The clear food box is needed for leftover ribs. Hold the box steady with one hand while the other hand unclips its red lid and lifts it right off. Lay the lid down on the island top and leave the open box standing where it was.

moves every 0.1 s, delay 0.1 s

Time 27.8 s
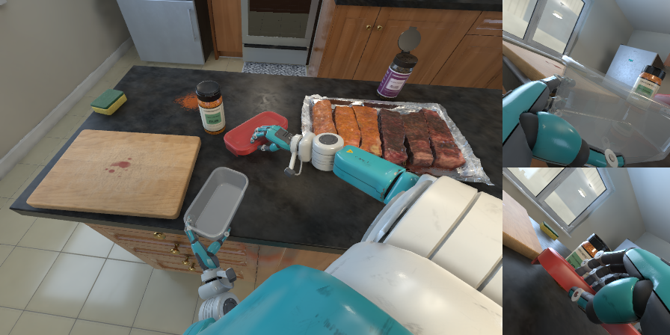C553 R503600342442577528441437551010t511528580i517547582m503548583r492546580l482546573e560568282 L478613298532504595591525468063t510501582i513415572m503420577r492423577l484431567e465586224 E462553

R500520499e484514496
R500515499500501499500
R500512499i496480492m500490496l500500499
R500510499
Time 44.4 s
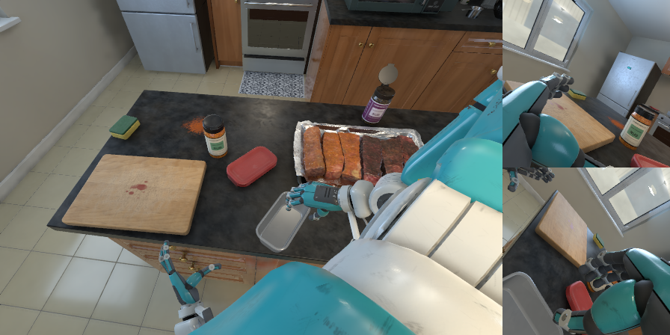C553 R522599298476597510410474536038t510507582i514555583m503554583r492555580l482556572e566521294 L470612283532503595591525468063t510524570i514413570m503412571r492412568l479417554e465587204 E462553

hold
hold
L500499498
hold
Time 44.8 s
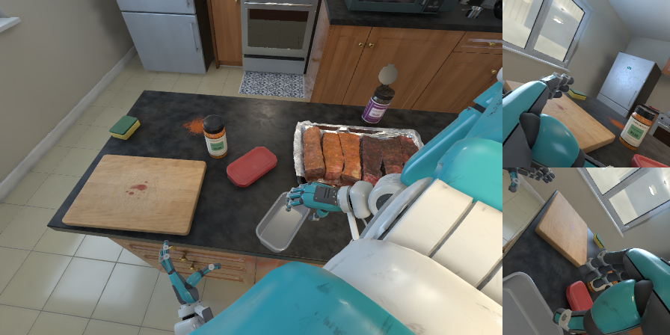C553 R522599298476597510410474536038t510507582i514555583m503554583r492555580l482556572e566521293 L470612283532503595591525468063t510524570i514413570m503412571r492412568l479417554e465587204 E462553

hold
hold
hold
hold
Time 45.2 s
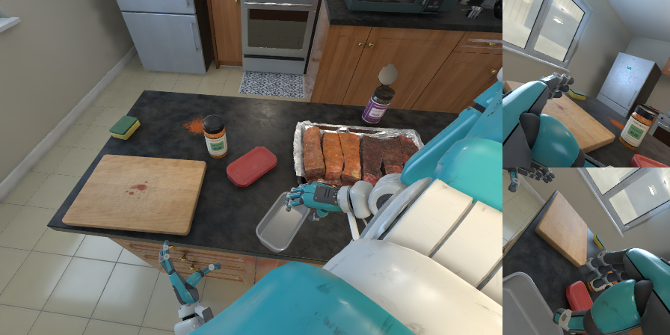C553 R522599298476597510410474536038t510507582i514555583m503554583r492555580l482556572e566521293 L470612283532503595591525468063t510524570i514413570m503412571r492412568l479417554e465587204 E462553

done
